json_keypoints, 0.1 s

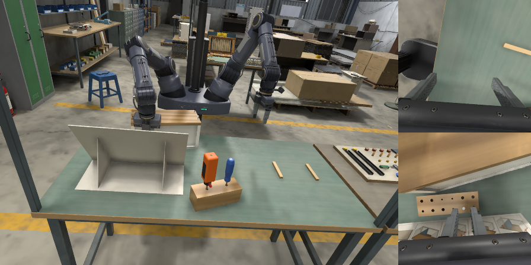R 566 -218 127, -26 0 -97, 0 100 0, 22. L 408 329 202, 0 0 -100, 98 19 0, 104. Base. Camera 1474 -74 682, -87 8 -49, 3 99 11
{"right": {"points": [597.1, -218.3, 243.2, 565.8, -239.1, 127.3, 565.9, -197.0, 127.4]}, "left": {"points": [408.5, 329.0, 321.7, 469.2, 341.0, 201.7, 347.8, 317.2, 201.7]}, "base": [0.0, 0.0, 0.000]}

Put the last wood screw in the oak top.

{"right": {"points": [604.3, -224.1, 225.4, 573.0, -245.0, 109.5, 573.1, -202.9, 109.6]}, "left": {"points": [408.2, 329.0, 321.8, 468.8, 341.0, 201.8, 347.4, 317.1, 201.8]}, "base": [0.0, -0.1, 0.000]}
